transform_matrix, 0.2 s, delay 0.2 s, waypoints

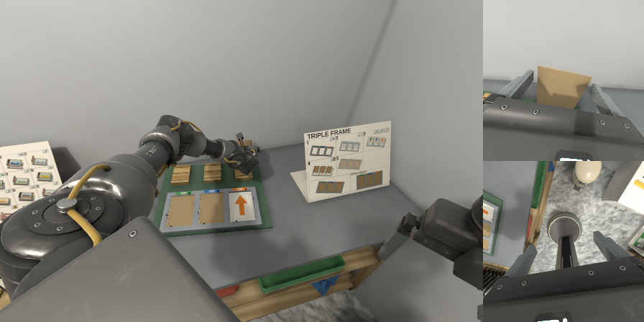R 379 -73 409, 0 0 -100, 0 -100 0, 110. L 697 577 143, 64 69 -33, 73 -68 0, 110. Head 42 41. Camera 113 56 732, 56 50 -66, 67 -74 0
right matrix: 1.000 0.000 0.000 0.379 0.000 -1.000 0.000 -0.073 0.000 0.000 -1.000 0.409; gripper: 0.110
left matrix: 0.221 0.733 0.643 0.697 0.238 -0.680 0.693 0.577 0.946 0.000 -0.325 0.143; gripper: 0.110
head: 0.732 0.720

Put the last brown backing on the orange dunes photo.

right matrix: 1.000 0.000 -0.001 0.379 0.000 -1.000 0.000 -0.073 -0.001 0.000 -1.000 0.409
left matrix: 0.219 0.733 0.644 0.705 0.235 -0.680 0.694 0.584 0.947 -0.001 -0.321 0.140
